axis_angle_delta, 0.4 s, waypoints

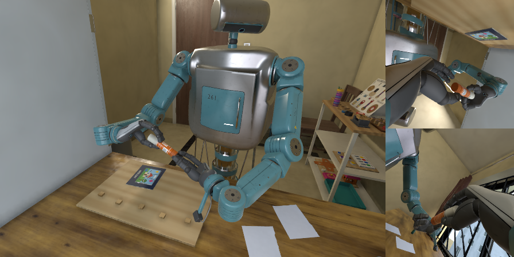R 480 -65 995, -13 90 -42, -8 41 91, 16, tips 14 32 124, 24 62 125, 6 64 126. L 471 14 959, 14 -90 41, 90 29 33, 39, tips 15 -20 124, 24 -74 125, 7 -73 125. Base. Camera 925 339 1299, -79 -48 -39, -53 85 3

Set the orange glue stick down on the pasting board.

right position: -0.6 -4.4 -2.0; rotation: -0.75 0.28 -0.60 17.5; gripper: 0.2; thumb: 0.0 1.5 -0.5; index: -0.1 -0.6 -0.2; middle: 0.0 -0.9 -0.4
left position: -0.9 5.8 -1.7; gripper: 5.5; thumb: 0.0 0.8 0.0; index: 0.0 -0.8 0.0; middle: 0.0 -0.8 0.0
base: 0.0 0.0 0.0
